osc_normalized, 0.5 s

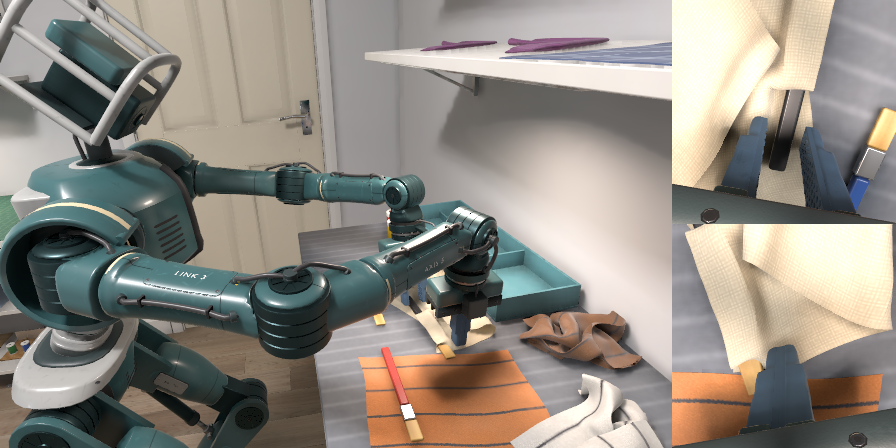R 600 -199 21, 0 10 -99, 99 10 1, 0. L 560 -70 27, 2 -21 -98, -99 -12 0, 26. Base. Camera 345 -774 498, 9 92 -39, 99 -13 -7

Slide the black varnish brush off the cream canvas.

[0.000, 0.000, -0.041, 0.000, 0.000, 0.000, 1.00, -0.001, -0.006, -0.053, 0.000, 0.000, 0.000, 0.52, 0.000, 0.000, 0.000]
